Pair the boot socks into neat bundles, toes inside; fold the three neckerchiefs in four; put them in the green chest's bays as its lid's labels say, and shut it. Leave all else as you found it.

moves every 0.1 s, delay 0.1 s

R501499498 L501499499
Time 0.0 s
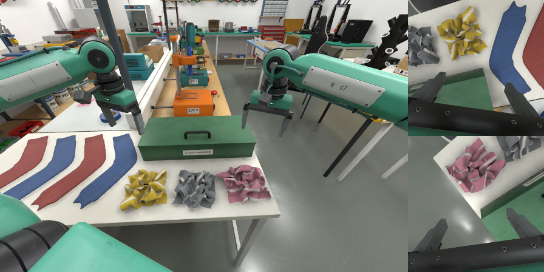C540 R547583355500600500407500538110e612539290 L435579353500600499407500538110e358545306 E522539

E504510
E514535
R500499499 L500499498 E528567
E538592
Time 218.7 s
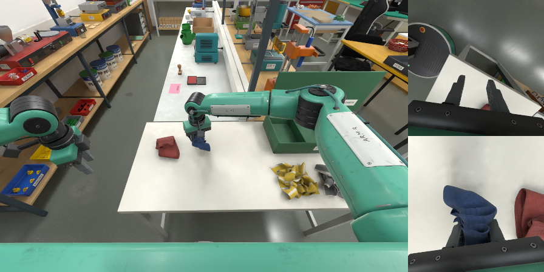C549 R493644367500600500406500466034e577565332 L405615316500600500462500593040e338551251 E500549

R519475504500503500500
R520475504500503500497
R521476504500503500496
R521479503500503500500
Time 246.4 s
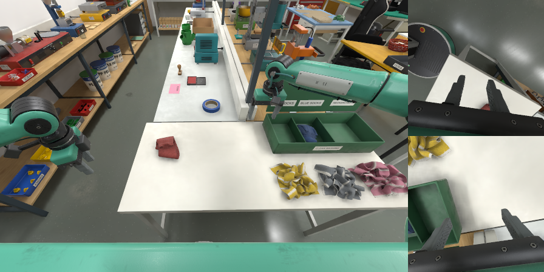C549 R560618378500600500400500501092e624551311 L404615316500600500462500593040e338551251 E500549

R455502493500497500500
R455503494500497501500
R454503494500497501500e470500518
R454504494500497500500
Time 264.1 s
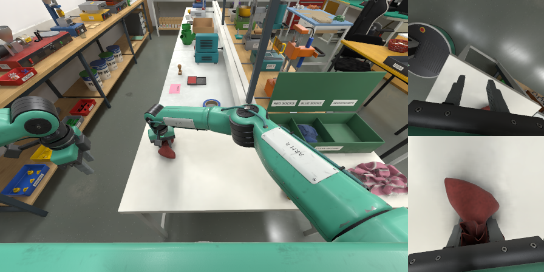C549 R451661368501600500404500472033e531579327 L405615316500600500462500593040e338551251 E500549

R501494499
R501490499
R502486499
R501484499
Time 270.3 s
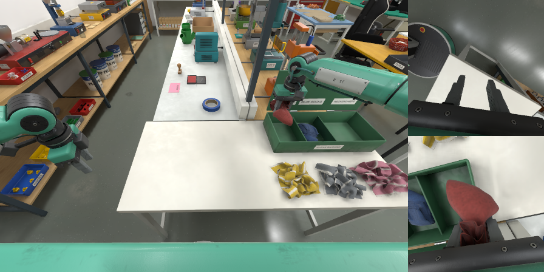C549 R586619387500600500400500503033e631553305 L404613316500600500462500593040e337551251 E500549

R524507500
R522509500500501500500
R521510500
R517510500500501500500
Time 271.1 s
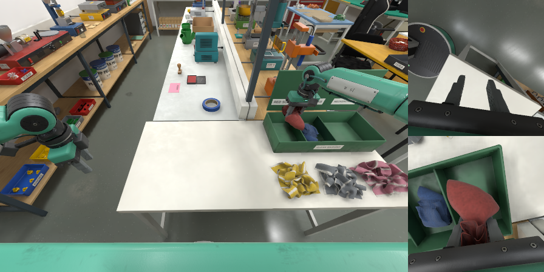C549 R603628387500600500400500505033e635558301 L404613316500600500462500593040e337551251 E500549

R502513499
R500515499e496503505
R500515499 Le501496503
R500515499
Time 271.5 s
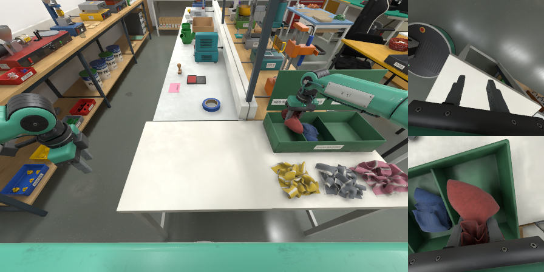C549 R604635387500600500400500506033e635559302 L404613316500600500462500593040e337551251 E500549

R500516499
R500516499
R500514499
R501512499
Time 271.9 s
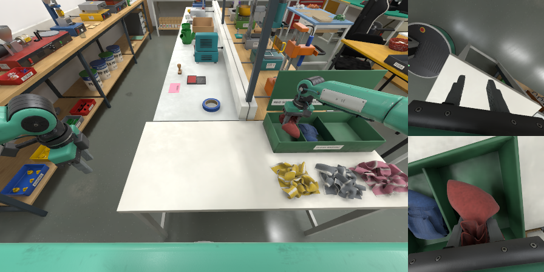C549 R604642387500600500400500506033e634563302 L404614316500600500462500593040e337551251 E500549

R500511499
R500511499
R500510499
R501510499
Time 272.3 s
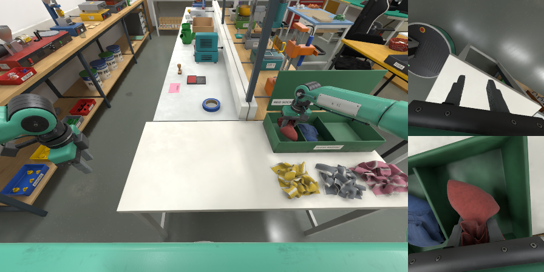C549 R604648387500600500400500506033e633565303 L404614316500600500462500593040e337551251 E500549

R500510499
R500510499
R500509499
R500508499
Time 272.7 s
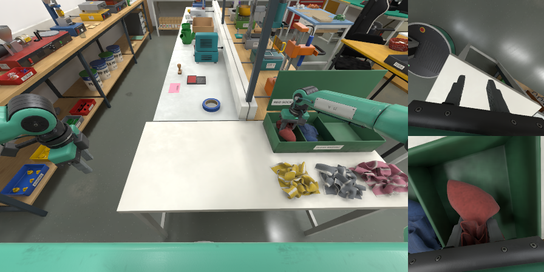C549 R604652387500600500400500506033e632567304 L404614316500600500462500593040e337551251 E500549

R500507499
R500506499
R500504499
R500502499
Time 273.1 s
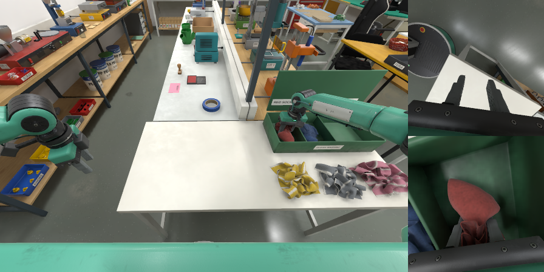C549 R604656387500600500400500506033e632569304 L404614316500600500462500593040e337551251 E500549

R500501499
hold
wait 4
R500500498
hold
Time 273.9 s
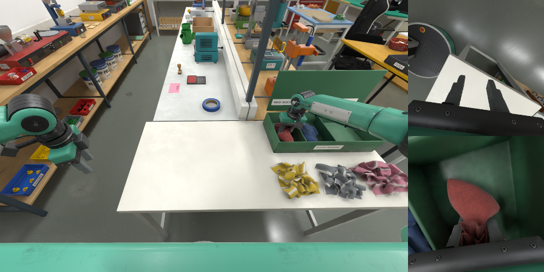C549 R604657387500600500400500506033e632569304 L404614316500600500462500593040e337551251 E500549

hold
R500499499
hold
R500499499500500500510
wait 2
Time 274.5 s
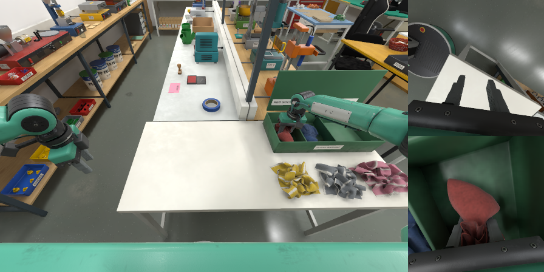C549 R604657387500600500400500506039e632569304 L404614316500600500462500593040e337551251 E500549

hold
R500499499500500500509
hold
R500499499501500500510
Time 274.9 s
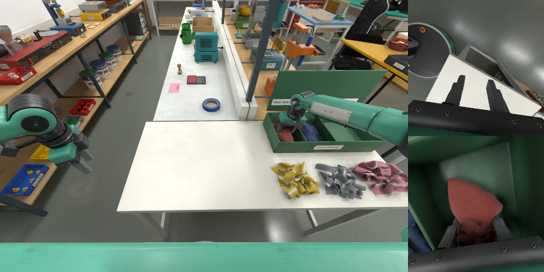C549 R604657387500600500400500506052e632569304 L404614316500600500462500593040e337551251 E500549

hold
R500499499500500500509
hold
R500499499500500500509
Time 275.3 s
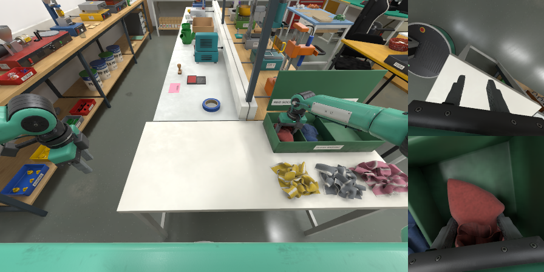C549 R604657387500600500400500506071e632569304 L404614316500600500462500593040e337551251 E500549

hold
hold
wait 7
R500497499
R500494499
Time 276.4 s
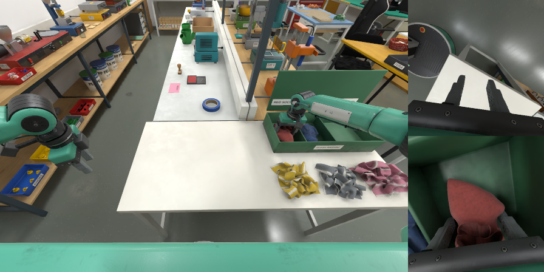C549 R604657387500600500400500506080e632569304 L404614316500600500462500593040e337551251 E500549

R500490500
R500487500
R500484500
R500481500
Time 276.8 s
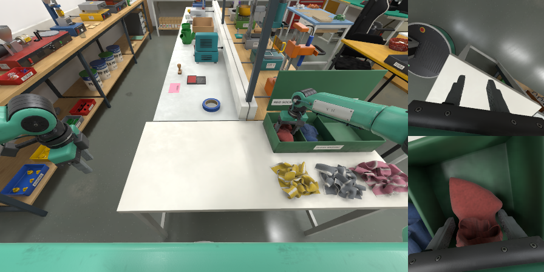C549 R604652388500600500400500506080e633567303 L404614316500600500462500593040e337551251 E500549

R500479500
R500478500
R500478500
R500478500
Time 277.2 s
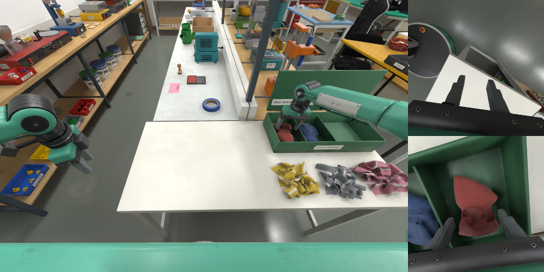C549 R604644388500600500400500506080e634563303 L404614316500600500462500593040e337551251 E500549

R500479500
R500481500
R500482500
R500485500
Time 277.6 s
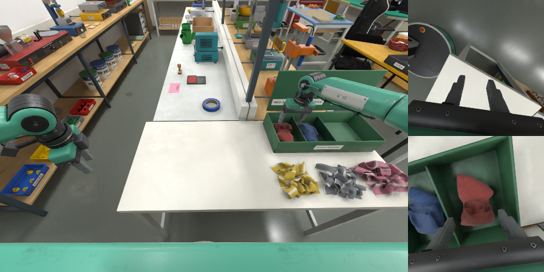C549 R604635389500600500400500506080e634560302 L404614316500600500462500593040e337551251 E500549

R500489500
R500493499
hold
hold
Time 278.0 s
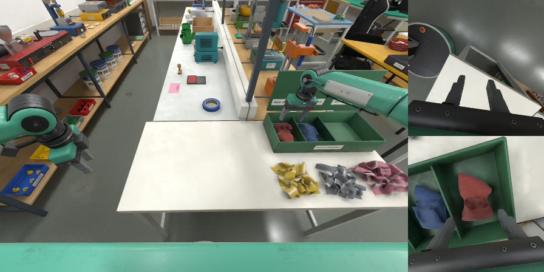C549 R603631389500600500400500506080e634559302 L404614316500600500462500593040e337551251 E500549

R500499499
hold
R500499500500500500489
R500501501
R500503502500500500489
R500505504
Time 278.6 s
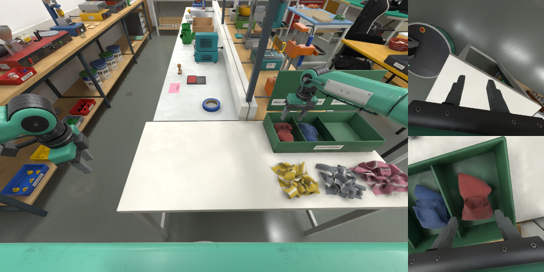C549 R603632389500600500400500506060e634559303 L404614316500600500462500593040e337551251 E500549

R499507506500500500489
R499509507
R499511508500500500489
R500512508
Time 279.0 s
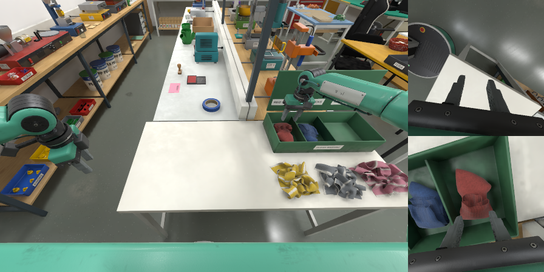C549 R603635393500600500400500506038e631562306 L404614316500600500462500593040e337551251 E500549

R500512507500500500489
R499510505
R500510503
R500509500
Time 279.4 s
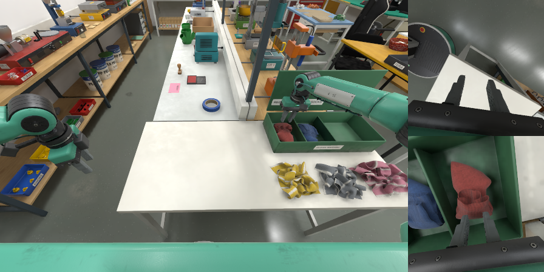C549 R603641396500600499400500506026e628564308 L404614316500600500462500593040e337551250 E500549

R500507497
R500507495
R501507494
R501507493
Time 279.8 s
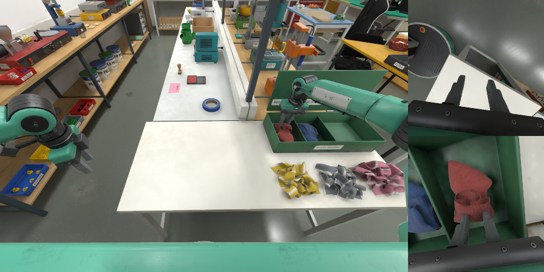C549 R603644395500600500400500506026e628565308 L404614316500600500462500593040e337551251 E500549

R500506493e501500499
R500506493
R500505492
R500505491
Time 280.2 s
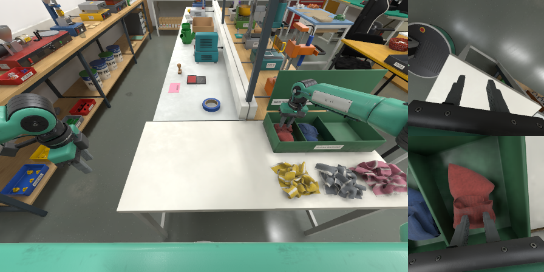C549 R603647393500600500400500506026e629565307 L404613316500600500462500593040e337551250 E500549

R500505491
R501506491
R501505491
R500505491
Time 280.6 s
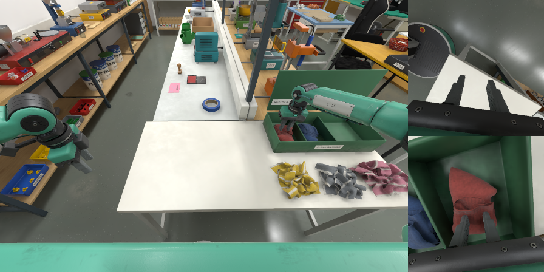C549 R603650389500600500400500506026e631566305 L404613316500600500462500593040e337551251 E500549

R500504491
R500503492
R501501493
R500501494
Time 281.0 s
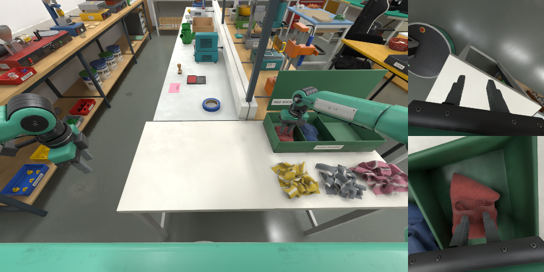C549 R603652386500600500400500506026e633567303 L404613316500600500462500593040e337551251 E500549

R500500495
R501500496
R501499497500500499503
R500497498
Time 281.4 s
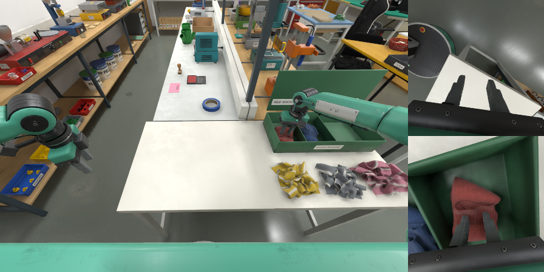C549 R603652384500600500400500506026e634567301 L404613316500600500462500593040e338551251 E500549

R500493499500500500500
R500487499
R500483500500500500505
R500479500
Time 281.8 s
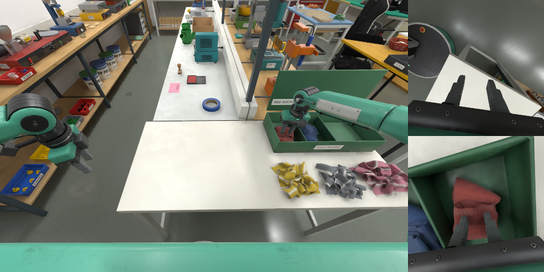C549 R603649384500600500400500506029e635565301 L404613316500600500462500593040e337551251 E500549

R500477500
R500475500
R500476500500500500504
R500478500
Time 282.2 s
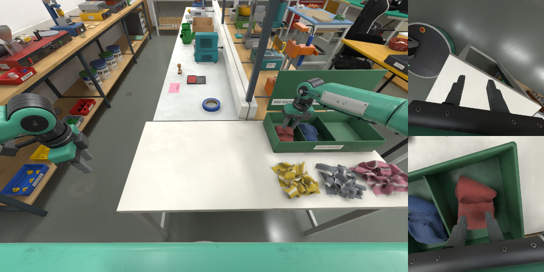C549 R603639385501600500400501506038e636561300 L404613316500600500462500593040e337551251 E500549

R500481500
R500486500
R500490499
R500495499
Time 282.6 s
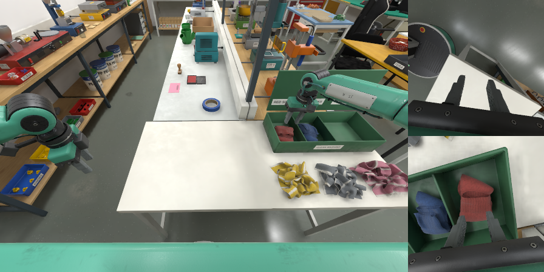C549 R603632385501600500400501506038e637559300 L404613316500600500462500593040e337551251 E500549

R500498499500500500503
hold
hold
hold
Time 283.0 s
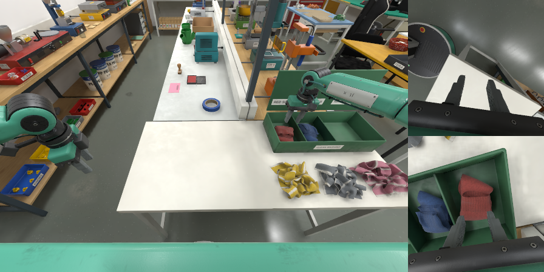C549 R603631385501600500400501506041e636559300 L404613316500600500462500593040e337551251 E500549

hold
R500496498500504501500e500496501 L503499499500501500500
R499493497500508501497 L506500499500503500500
R498489495501509500500 L511500499500503500500
R496486493501509500500 L516500500500503500500
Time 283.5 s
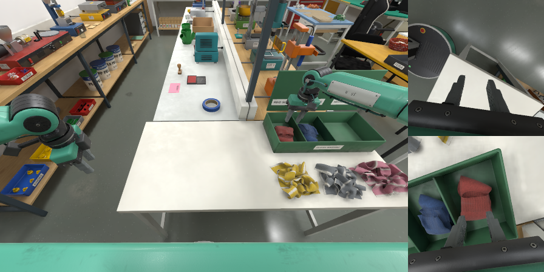C549 R603630384500600500401500514038e637558299 L406614316500600500465500594040e338550252 E500549

R495483492500509500500 L522500500500504500500
R495484491500509500500 L527501500500504500500
R494487490500510500500 L531501500500504500500e513483535
R493490489500510500497 L534501501500503500497e515482538
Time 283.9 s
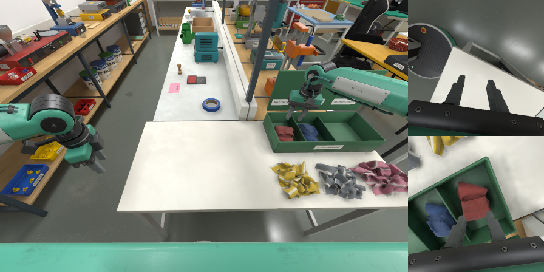C549 R600623381500600501404500527038e639555297 L416614316500600500470500595040e340546261 E500549

R492493487500512501500 L537501501500503500500e520482542
R491496485500515501500 L539501501500504500500e524483544
R489497481500516500500 L541501501500504500500e527485545
R486497476500516500500 L544501501500504500500e532485547
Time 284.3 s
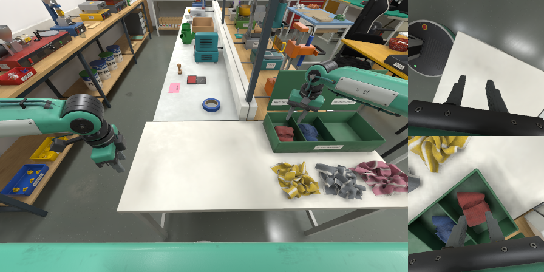C549 R596621375500600501413499549035e641554293 L435615317499600500476500597037e351537283 E500549

R483497472500516500500 L545502501500504499500e536488546
R482498469499516500500 L545502501500503499500e538491543
R480498467499516500500 L546502501500503499500e541493542
R478498465500516501500 L545502502500504500500e543494539
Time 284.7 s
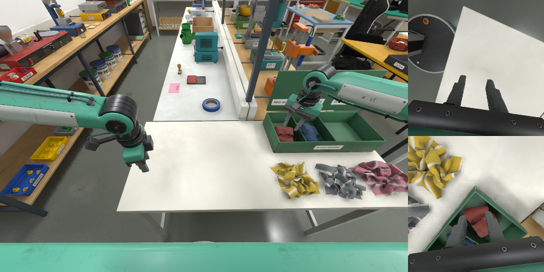C549 R588620362500600500427500568035e645553288 L455616318500600499481501598037e368532303 E500549

R477497464500516501500 L545501502501504500500e545496536
R478498463500516500500 L544501502501503499500e543498531
R478498464500516500500 L541501501500503499500e541498526
R478498465499516500500 L539502501500504500500
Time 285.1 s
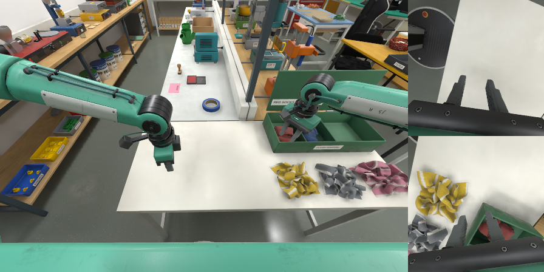C549 R578620347500600501445499584035e647553284 L474617320500600500486500599037e387530317 E500549

R478498466499516500500 L537502501500504500500
R479498467500516500500 L535501502500504499500
R481498470500517501500 L531501501500504499500
R483498473500516501500 L526501500500503499500
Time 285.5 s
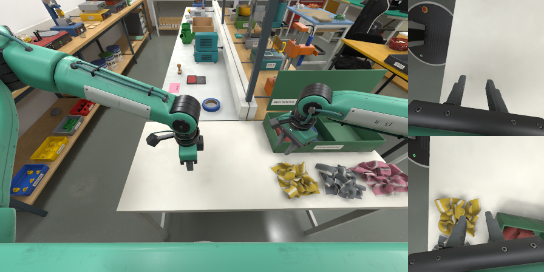C549 R570619334500600501464499593035e647553283 L488618320499600499491501600037e399530323 E500549

R486499477500516500500e499497502 L521500500501503500500
R488499481499516500500 L517500500501504500497
R491499486499516500500 L512500500500504500500e514500504
R494499491500515500500 L507500500500503500500
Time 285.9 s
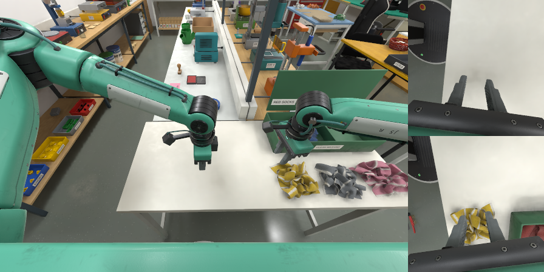C549 R565619325500600500491500600035e647552284 L498619321499600500497500600034e411531327 E500549

R496499496500509500500 L502499499500502499500
R498499498500503500500 L500499499
hold
hold
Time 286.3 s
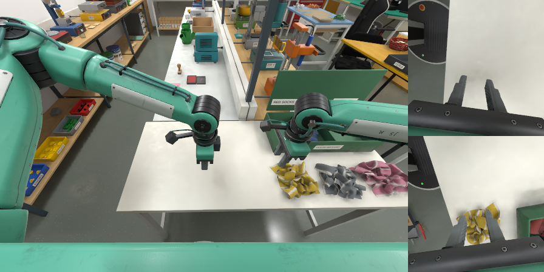C549 R564619324500600500500500600035e647553284 L499619321500600500499500600034e411531327 E500549

hold
hold
R498499499 L498500498
L497500498
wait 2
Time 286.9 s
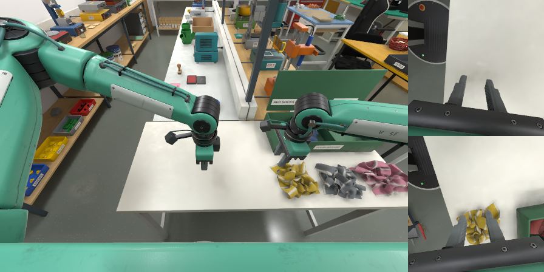C549 R564619324500600500499500600035e647553284 L499619321500600500499500600034e411532327 E500549

hold
B500496500
B500485500
B500470501
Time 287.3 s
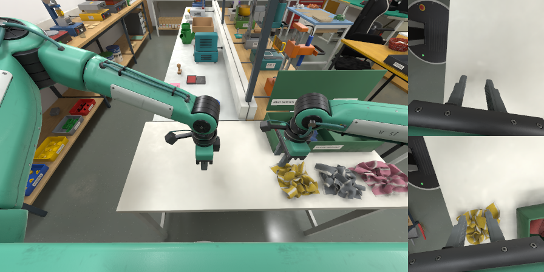C549 R564619324500600500499500600035e647553284 L499619321500600500499500600034e411532327 E500549

B501456501
B501448501
B500444500
B500447500
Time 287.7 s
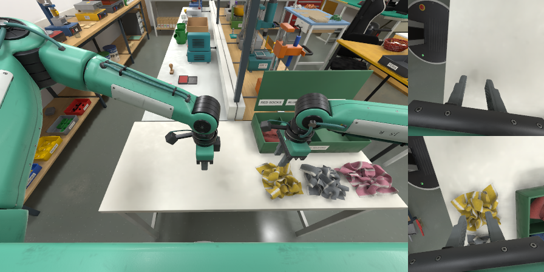C549 R564619324500600500499500600035e644553284 L499619321500600500499500600034e408532327 E500549

B501454501
B501465501
B500480500
hold
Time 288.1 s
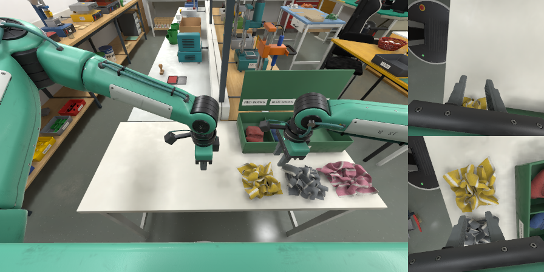C549 R563619324500600500499500600035e645552284 L497619321500600499499500600034e409531327 E500549

hold
hold
hold
hold
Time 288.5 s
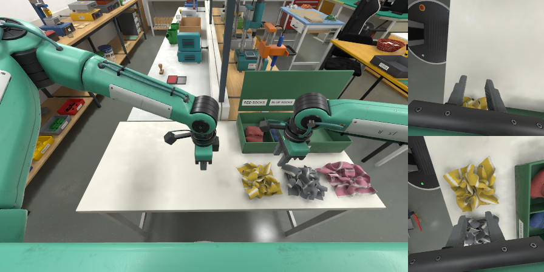C549 R564619324500600500499500600035e648553284 L499619321500600500499500600034e412531327 E500549

hold
hold
hold
R498499500500507500500
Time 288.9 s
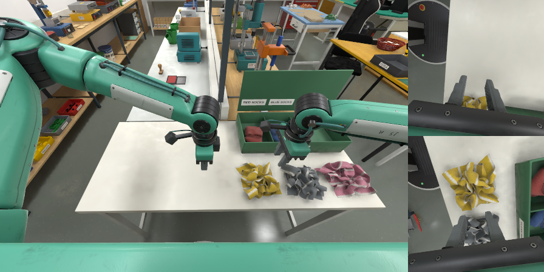C549 R564619324500600500499500600035e647553284 L498619321500600500499500600034e411532327 E500549

R500500502500513500500
R501502504500516500500
R500503505500516500500
R500504507500516500500
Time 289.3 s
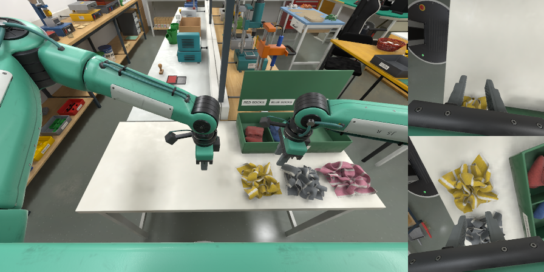C549 R564620326500600500518500598035e647553284 L499619321500600500499500600034e411531327 E500549

R500505509500516500500
R500506510500516500500
R500506510500515500500
R501507511501515500500
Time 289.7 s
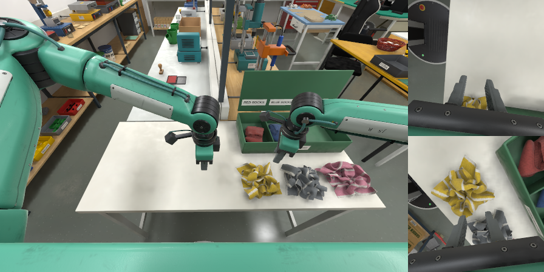C549 R565623331500600499544500590035e646555286 L499619321500600500499500600034e411531327 E500549

R501507512501516500500e495499507
R501508511500516500500e494500508
R501508511500516500500
R501509510500516500500
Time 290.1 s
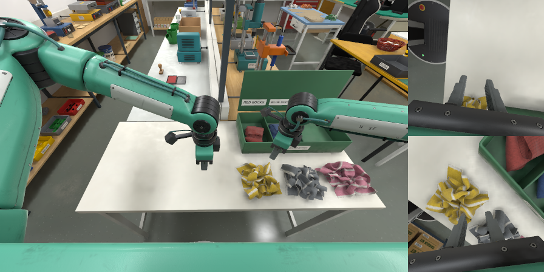C549 R566626335500600500562500579035e644554288 L499619321500600500499500600034e411531327 E500549

R501508509500516500500
R500508507500515500500
R500508506500515500500
R500509505501514500500
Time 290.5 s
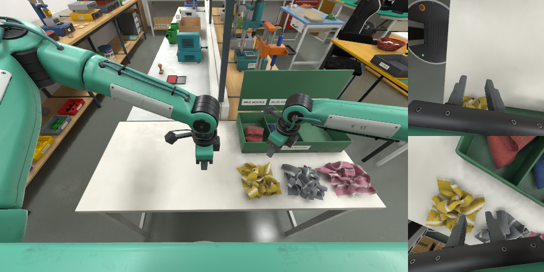C549 R566630339500600499578501562035e643557290 L499618321500600500499500600034e411531327 E500549

R500510503501512500500
R501512503500511500500
R501513503500511500500
R500513503500512500500
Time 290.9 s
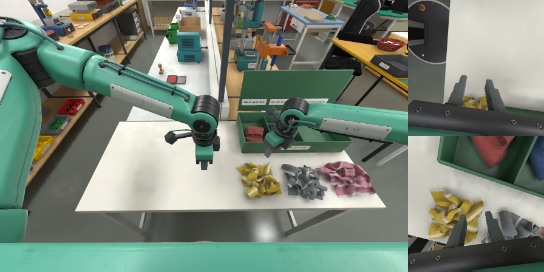C549 R567636342500600499590501544035e642560291 L499618321500600500499500600034e411531327 E500549

R500513502500512499500
R500512502500511499500
R500510501501511500500
R500507501501512500500e499500502
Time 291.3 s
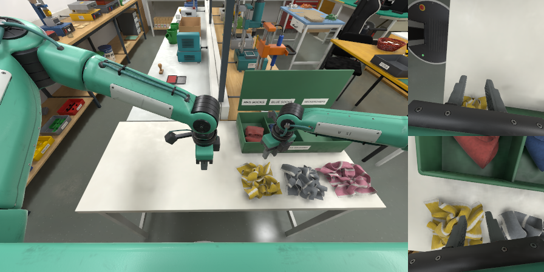C549 R568642343500600500596500528035e642562292 L499618321500600500499500600034e411531327 E500549

R500504500500511500500
R499501500500506500500
R499500499
hold
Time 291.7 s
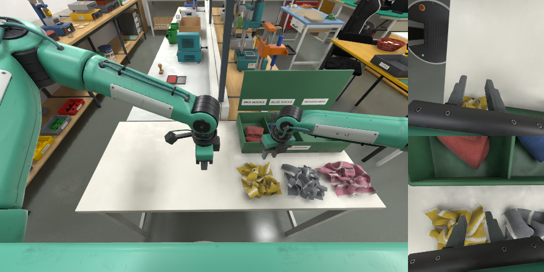C549 R568643343500600500598500518035e641562293 L499618321500600500499500600034e411531327 E500549

hold
R500501499500495500497
R500503499500490501500
R500506499500488501500
R500508498500487501500
